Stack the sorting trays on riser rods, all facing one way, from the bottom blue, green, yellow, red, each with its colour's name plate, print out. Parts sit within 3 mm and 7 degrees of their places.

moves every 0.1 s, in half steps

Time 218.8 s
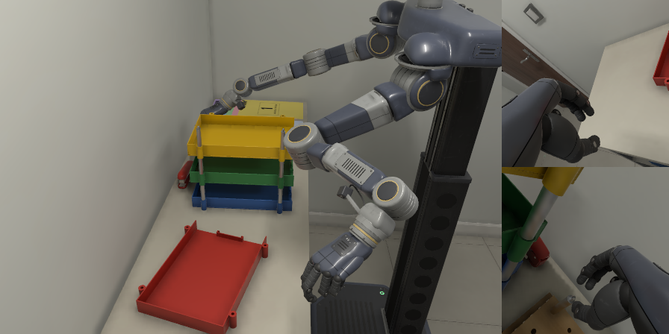C532 R457696627481598495406480474024t515527624i523566625m506566625r490540566l479539559e565625639 L534667396485598491586517548028t515475625i524432626m507431625r490459566l478461560e535628477

hold
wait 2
R504498498
R504496498
hold
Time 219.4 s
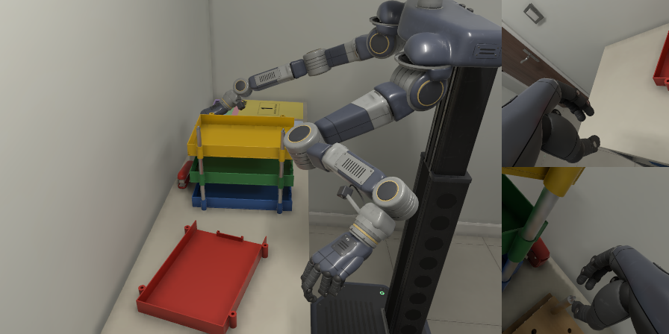C532 R457695626481598495406480474024t515527624i523566625m506566625r490540566l479539559e565625639 L534667396485598491586517548028t515475625i524432626m507431625r490459566l478461560e535628477

hold
hold
R504516500
R504534498500500502500t500503500i500497500m500496500
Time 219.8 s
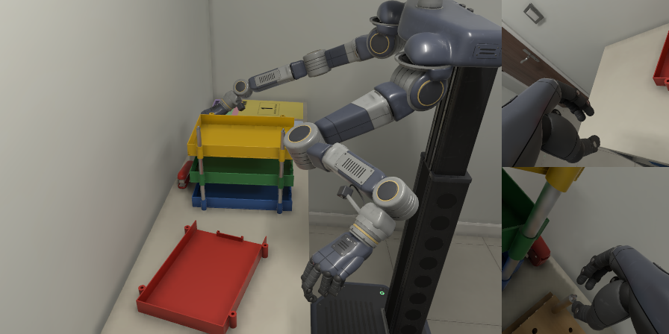C532 R458698626480598495406480474023t515527624i523566625m506566625r490540566l479539559e565626639 L534667396485598491586517548028t515475625i524432626m507431625r490459566l478461560e535628477

R504548498i500496500
R504550500t500504500m500496500
R504546500t500503500i500496500m501496500
R504534500t500503500i500496500m501496500
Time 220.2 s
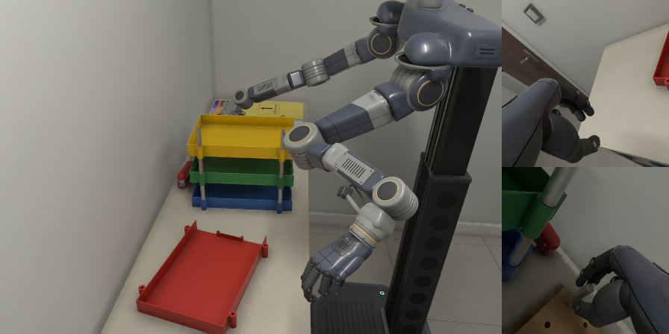C532 R458708626480598495406479473014t515532624i523561625m506560625r490540566l479539559e563632631 L534667396485598491586517548028t515475625i524432626m507431625r490459566l478461560e535628477

R504518500t500503500i500496500m500496500
Rt500503500i500496500m500495500
Rt500503500i500496500m500495500
Rt500498500i500495500m500499500
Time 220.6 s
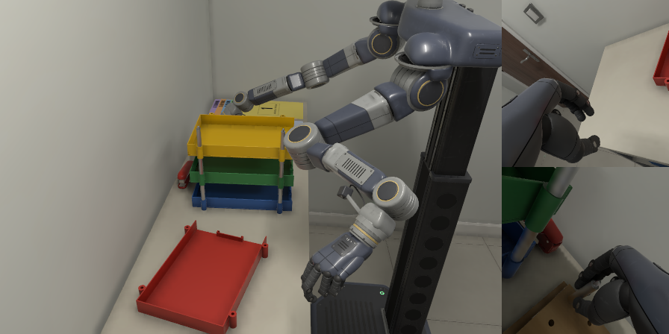C532 R458710626480598495406479473008t515533624i524557625m507556626r490540566l479539559e562633629 L534667396485598491586517548028t515475625i524432626m507431625r490459566l478461560e535628477

Rt500503499i500499499m500499499
Rt501508498i499498499m499498498r500500498l500501498
R504496500i499500499r500500497l500500497
R502482500t501507498
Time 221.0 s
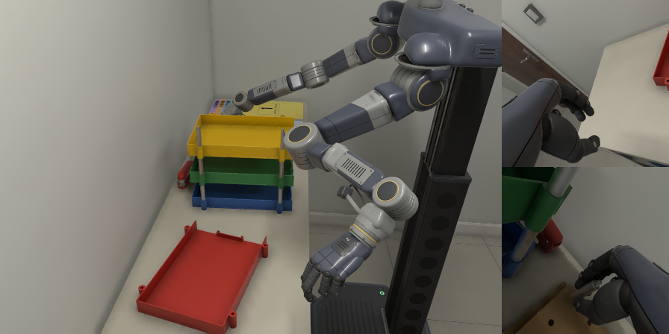C532 R458709626480598495406479473007t515535624i523558625m506556625r490540564l479539557e562633629 L534667396485598491586517548028t515475625i524432626m507431625r490459566l478461560e535628477

R502462500i500497499m500497499r500500497l501500498
R504436500500496500500i500496499r500500497l501501498e509466543
R506416497500490500500t500505499l501501498e507454549
R506402497500482498500i499496499r500500497l500500498e503446542
